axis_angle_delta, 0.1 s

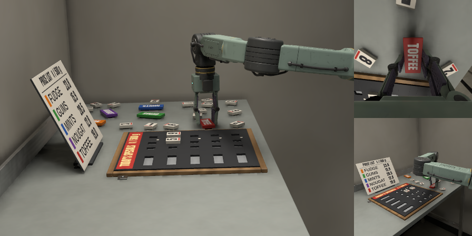R 702 -262 28, 0 0 -100, -100 -10 0, 41. Base. Camera 860 1618 485, -3 -97 -23, -100 4 -4

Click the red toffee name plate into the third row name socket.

position: 0.0 0.0 1.1; rotation: -0.04 0.07 1.00 0.2; gripper: 3.3
